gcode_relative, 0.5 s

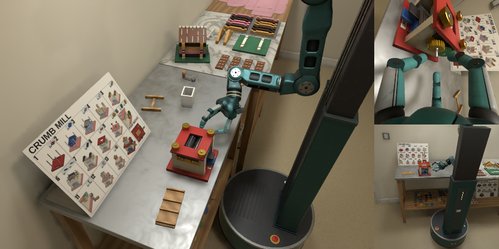R 325 217 940, 46 79 -40, 85 -27 45, 49, tips 0 -32 152, 30 17 153, -28 16 152. Base. Camera 89 965 1700, 28 -67 -69, -92 -39 0

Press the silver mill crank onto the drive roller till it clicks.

G91 G1 X57.1 Y-63.3 Z18.6 A-5.2 B5.2 C-11.9 S36.5
M100 (thumb) 0.0 0.8 0.0
M100 (index) -0.9 -1.2 -0.5
M100 (middle) 0.7 -1.1 0.0
